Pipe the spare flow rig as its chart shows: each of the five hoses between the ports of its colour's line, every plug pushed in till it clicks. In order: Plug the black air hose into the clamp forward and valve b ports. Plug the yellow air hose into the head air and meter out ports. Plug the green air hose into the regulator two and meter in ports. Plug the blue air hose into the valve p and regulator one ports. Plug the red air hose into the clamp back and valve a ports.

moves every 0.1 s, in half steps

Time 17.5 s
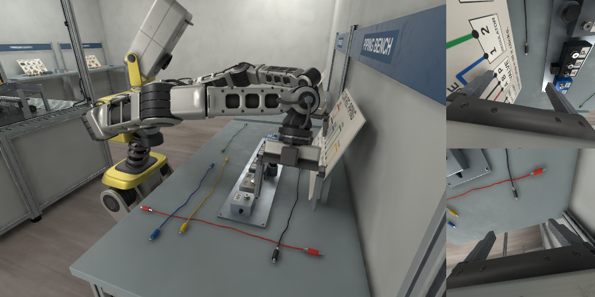C524 R530581352485594469591500459110e466530369 L580581461521594527422500563110e516531498

hold
hold
hold
hold
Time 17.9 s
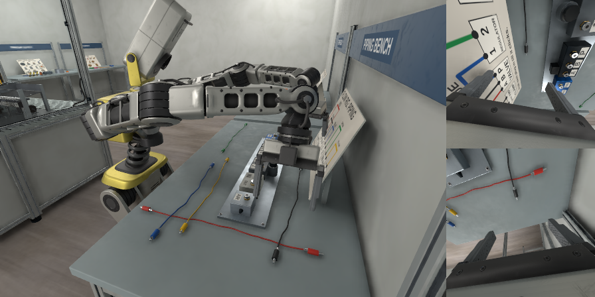C524 R530581352486594469591500459110e465530369 L579581461522594527422500563110e516531498

hold
hold
R499520504500500500460 L497520503500500500460
R498544506500500500460 L496544507500500500460
R498566508500500500460 L496566511500498500460
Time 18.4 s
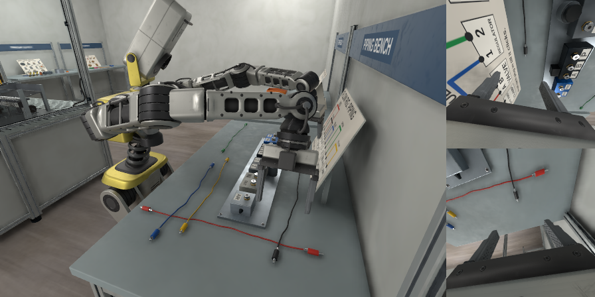C524 R530585353486594469591500459079e465532368 L578585462522594527422500563070e517533500

R497578510500500500460 L494578511500498500466
R497580510500498500466 L495580509
R500574506e506528496 L496574507e506526508
R499564502e506524500 L497564503
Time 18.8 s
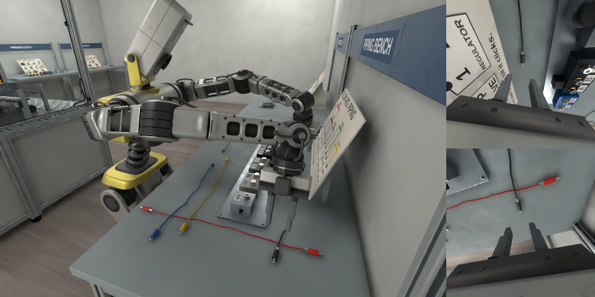C524 R529602354486594468591500459036e466538366 L578602464521594527422500562036e520539503

R500554500e504520501 L498552499
R500538500e503520499 L500536500
R500522500e503514499 L500522500
R500510500e500504500 L500510500
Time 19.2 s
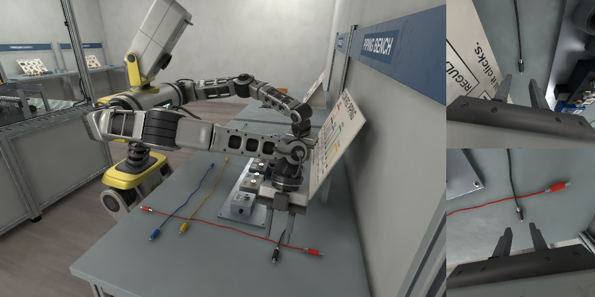C524 R529611355486594469591500459036e467543366 L577611464521594527422500562036e520543503

hold
hold
hold
hold
R502512501 L502514501
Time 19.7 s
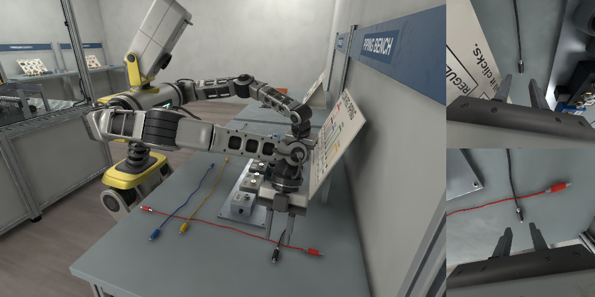C524 R529611354486594468591500459036e467543366 L577611464522594527422500562036e520543503

R503528499 L504530501
R503544499 L504544501
R503550499501498498500 L501548503
R502542501 L502542501
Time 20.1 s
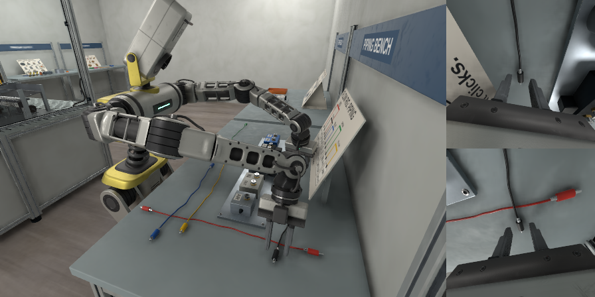C524 R530621354487594469592500460036e468548367 L578621464521594527422500562036e520548502

R500530500 L500530500
R500516500 L500518500
hold
R502502501 L501508503501500504500
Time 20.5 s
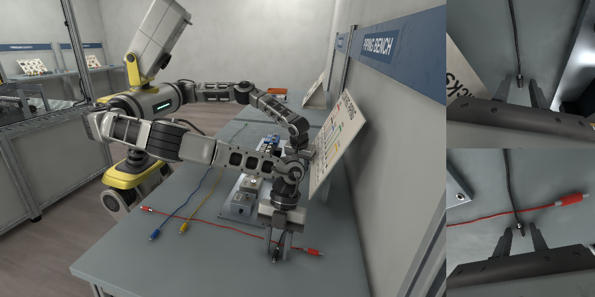C524 R529624354487594469592499460036e468550367 L578623464523594526422502563036e521550502

R502502501502500501464 L501508503501500504464
hold
hold
hold
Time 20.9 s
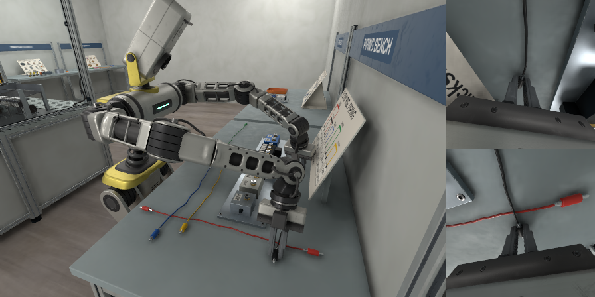C524 R530624354487594469592500460012e468550367 L578623464523594525422502563012e521550502

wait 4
R503502499
hold
hold
R502476501502504494500 L500480500496496505500
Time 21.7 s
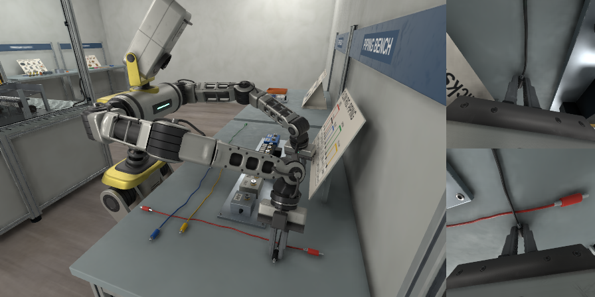C524 R530623354487594470592500460012e468550367 L578623464523594525422502563012e521550502

R505450504506508489500 L501454498489490507500
R506430508512512483500e474454475 L501430498480486504500e502460532
R506428513516516478500e468452471 L500428500472486501500e501454549
R508442515516518476500 L503442505470484501500
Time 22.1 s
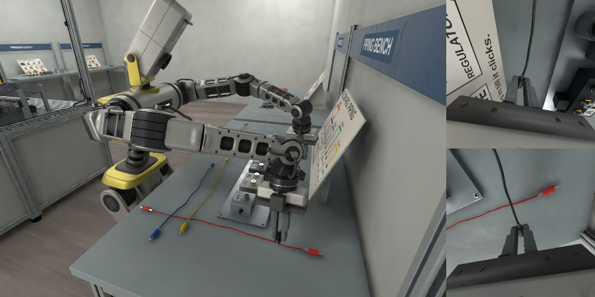C524 R531609356499598479586490450012e463541362 L578609464518598511416510553012e521543509

R509458518516518476500 L506458508470482503500
R513468519517516474500 L507468511470482503500
R513470519517518474500 L508472513468482502500
R513470519517518474500 L508472513468482502500
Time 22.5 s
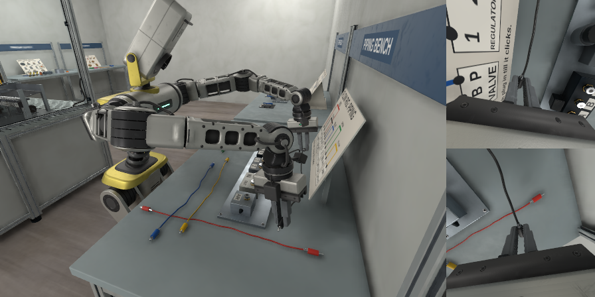C524 R534601360516598490576482437012e455538355 L580602466517598490409519537012e521541522

R512472521517518474500 L508472513468482502500
R513472523517518474500 L510472514470482503500
R515472526517518474500 L512474516470482503500
R517474531516518471500 L511476518468482502500
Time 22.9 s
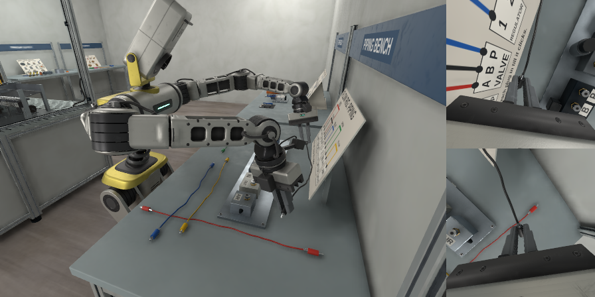C524 R537595366535594499562476425012e449537351 L582596470518594469405524519012e519542533

R520478536516518471500e480492489 L512478521468482502500
R524478543517516474500 L513478523468482502500
R524480548517516474500 L513480525468482502500e482508549
R526482550517518474500 L512482527470482503500
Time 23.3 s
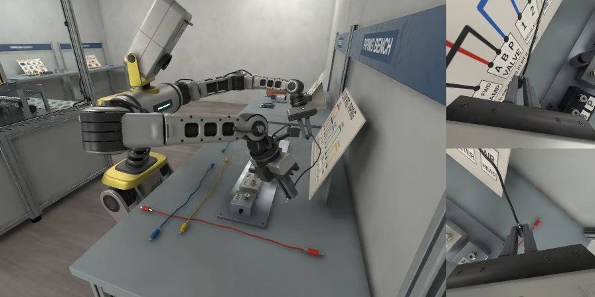C524 R542591376553584504546475415012e445536349 L585591475522584450403525500012e515544544

R526482555517518474500 L514482528470482501500
R528484562516516476500 L513484523470482501500
R529486566514516475500 L513486519472484501500
R533488572514516477500 L509488511472486501500
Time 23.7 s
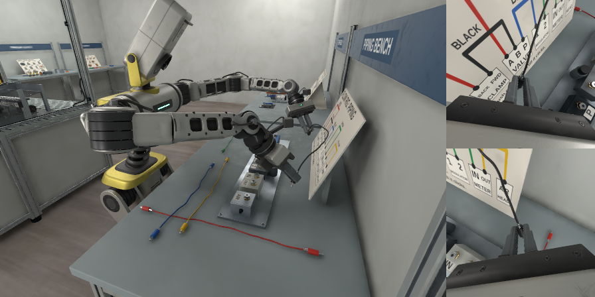C524 R548587389569572505530478407012e448536350 L588588480529572437404522482012e512548553

R535492579514514477500e541504528 L506492508474486502500
R537494586513514479500e548508534 L505496504476486503500
R539496593512514481500e557518544 L503496499477486501500
R541496595512514481500e561526551 L502496494477488501500
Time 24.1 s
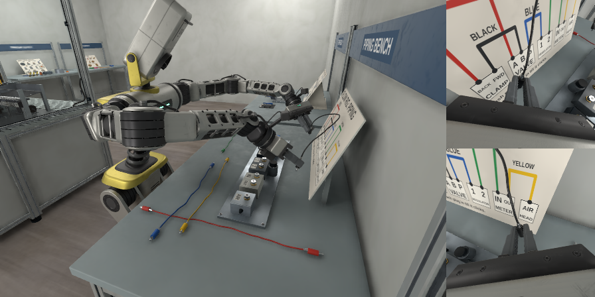C524 R557586409579561504517484403012e459538358 L588586480535559428407516468012e508551558

R540498597512512481500e559530557 L503498497479488501500
R540498597512512481500e560532568 L501498496479488501500
R540498597512512481500e558532575 L501498496479488501500
R540496597511512480500e552534580 L502498494479488501500
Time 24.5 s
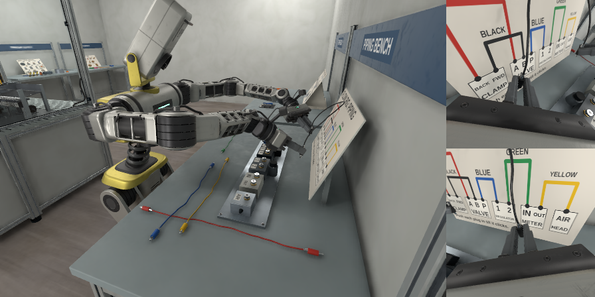C524 R566586431587549501506491401012e472545373 L589586479541548422410509457012e506555561

R539498595511512480500e548536587 L502498494479488501500
R537498592512512481500e539534588 L501498496479488501500
R534498584510510482500e532530588 L501498498481488500500
R524498562506508487500e520520568 L501500498487492500500
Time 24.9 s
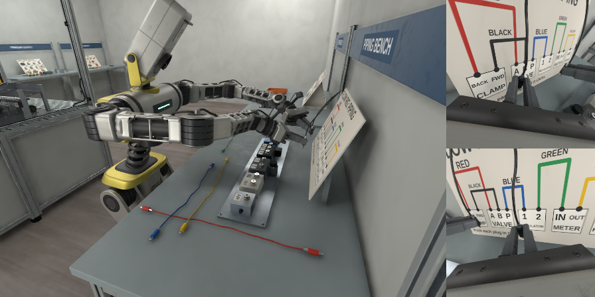C524 R574585450593537497497499400012e480552392 L589586478548536420414501449012e504558563

R515498537504506493500 L503498499491496501500
R508500515 L501498498496498501500
hold
hold
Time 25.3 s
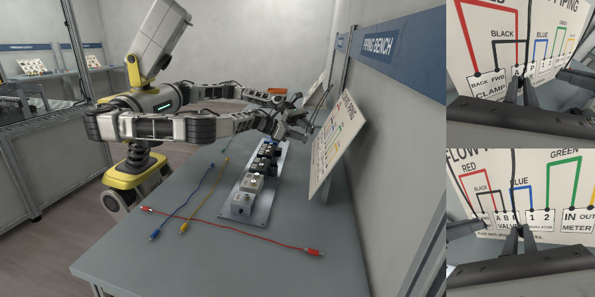C524 R575585453594535495495500400012e482554398 L589585478549534420415499447012e504559564

hold
hold
hold
R498498499
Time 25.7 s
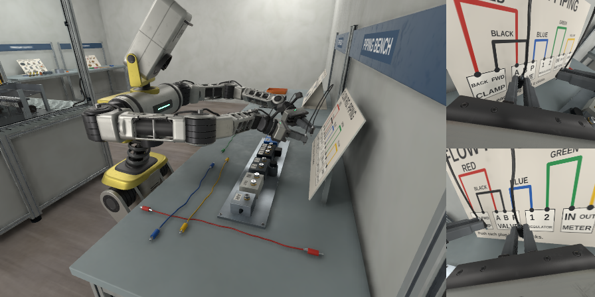C524 R575585453594535495495500400012e482554398 L589585478549534420415499448012e504559564

hold
R500500500
hold
hold
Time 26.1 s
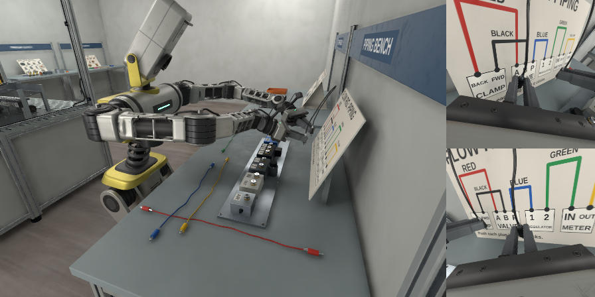C524 R575585453594535495495500400012e482554398 L589585478549534420415499448012e504559564

hold
B493500506
B480500518
B465499532
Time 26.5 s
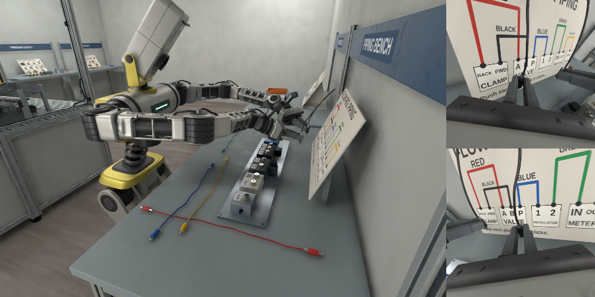C524 R571585461594535499499500400012e480554401 L584586486552534422417499445012e498559567

R494494504 L496496507 B454498542
R497496503 L496498505 B451498545
B456499540
B469499529
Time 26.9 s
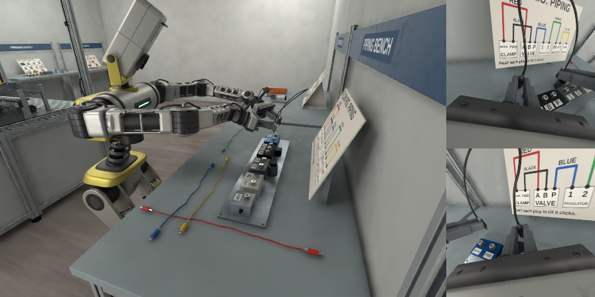C524 R550584487593535510511500401012e469554416 L560585514562534429425500434012e465559583

L504502495 B486499514
R506504496
L506504494
hold
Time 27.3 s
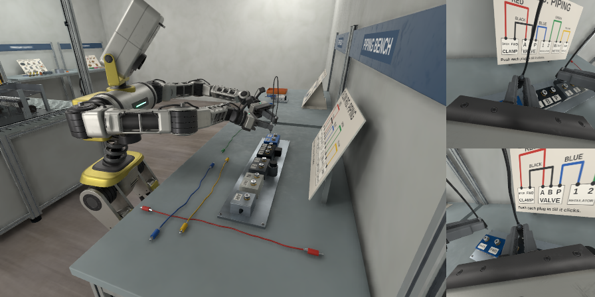C524 R549585488593535512513500401012e467554418 L559586515562534430425499434012e459559585

L497498501
R498500499
hold
hold
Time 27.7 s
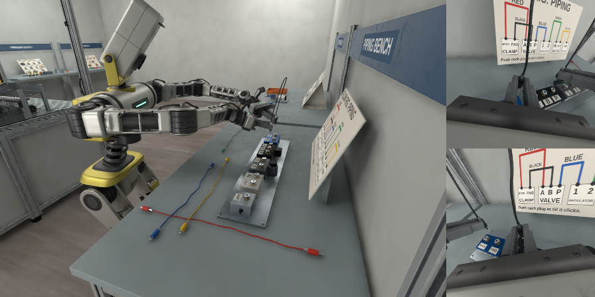C524 R549585488593535512513500401012e467554418 L559585515562534430425500433012e459559585

hold
hold
hold
R500518500 L500518500
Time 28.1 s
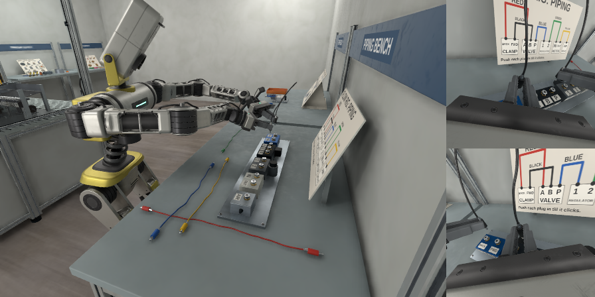C524 R549585488593535512513500401012e467554418 L559586516563534430425500433012e459559585

R498540499 L498538499500498500500
R499556502501500498500 L498554499500496500500
R500558500 L498556499
R498544499e498522506 L498544499
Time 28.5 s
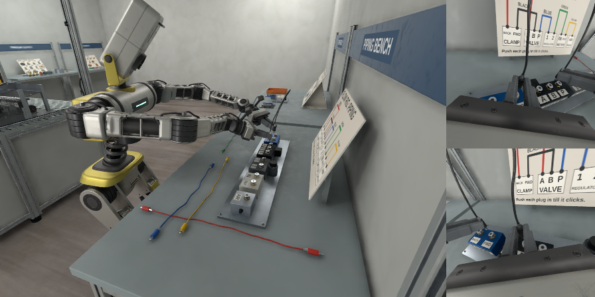C524 R549597488593534512512500401012e466561419 L558597515564534431426500432012e459564584

R498526499e500508506 L500526500
L500510500
R500502500
R500500500
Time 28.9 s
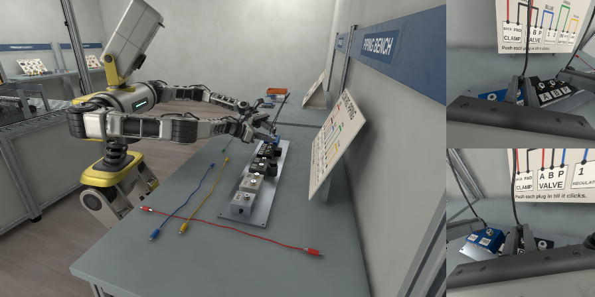C524 R548599488593534512513500401012e466562419 L558599515564534431427500432012e459566584

hold
hold
hold
R502500501
hold
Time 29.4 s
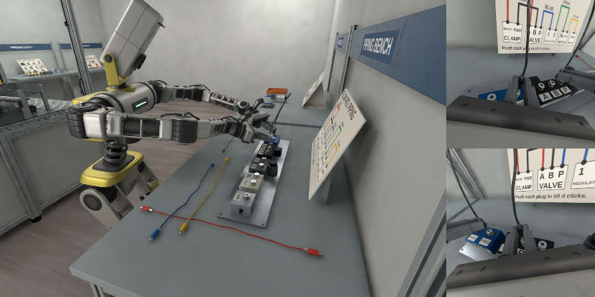C524 R549599488593534512512500401012e466562419 L558599515564534431427500432012e459566584

hold
hold
R502504501 L500504500
R504510499 L502508501
R503514499 L502512501
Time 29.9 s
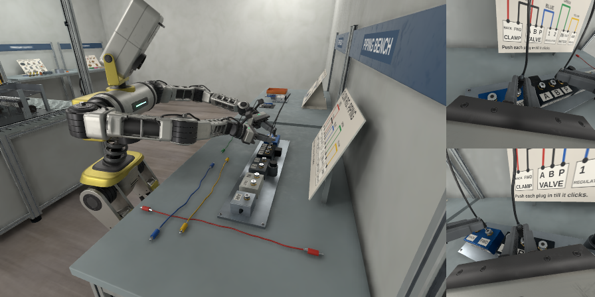C524 R549601488593534512512500401012e466563420 L558600515564534431427500432012e459567583

R503516499 L500516500
R500520500 L498520499
R500522500 L500520500501498498500
R502530501 L500530500
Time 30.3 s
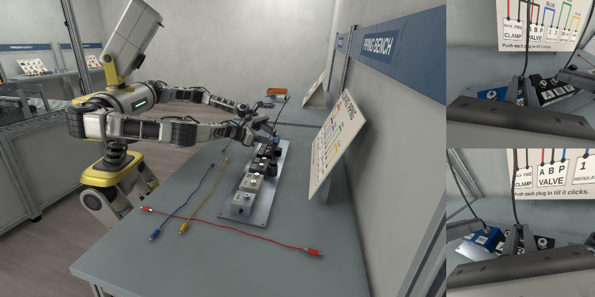C524 R549603488594533512512500401012e466565420 L558603515565533431427501431012e459569583

R502536501499500502500 L500538500501500503500e497522495
R502540501 L500542500e498526493
R504546501 L502548501e501524492
Le502514494
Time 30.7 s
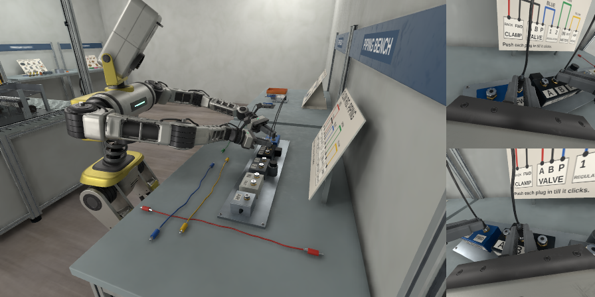C524 R549605488595530512512500401012e465567421 L558604515566530431427501431012e458574582

hold
R504532501 L500532500
R504522501 L500522500
R504510501 L500510500
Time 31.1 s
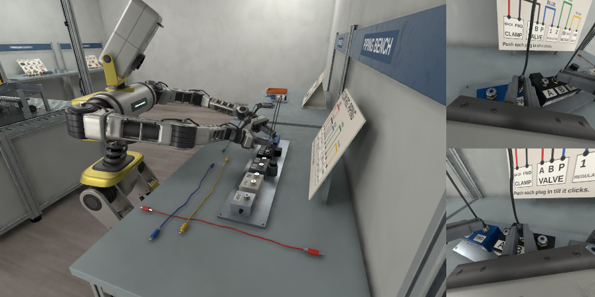C524 R549605488594532512512500401012e465567421 L558604515565532431427501431012e458574582

R504498501 L500498500
R504496501 L500496500
L500496500
R502494501
